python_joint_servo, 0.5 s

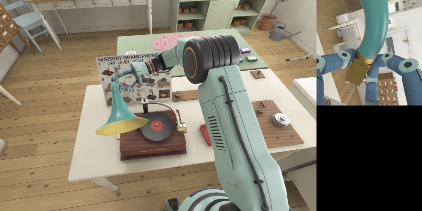R joints -8 50 76 78 91 -87, 521 320 305, -28 95 -13, 66 29 69, 14, tips 0 -28 145, 9 7 143, 0 6 144. Torso joints 304. Base. Head -8 54. Camera 43 200 759, 58 -8 -81, -14 -99 0
arm.servo_j([-0.133, 0.879, 1.332, 1.362, 1.593, -1.522])
arm.gripper.move(0.014)
arm.move_thumb(0.000, -0.028, 0.145)
arm.move_index(0.009, 0.007, 0.143)
arm.move_middle(0.000, 0.006, 0.144)
torso.move(0.304)
base.move(0.000, 0.000, 0.000)
head.move(-0.142, 0.943)

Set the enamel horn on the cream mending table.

arm.servo_j([-0.357, 0.995, 1.020, 1.375, 1.484, -2.304])
arm.gripper.move(0.040)
arm.move_thumb(0.000, 0.010, 0.120)
arm.move_index(-0.029, -0.017, 0.102)
arm.move_middle(0.036, -0.021, 0.095)
head.move(-0.144, 0.943)
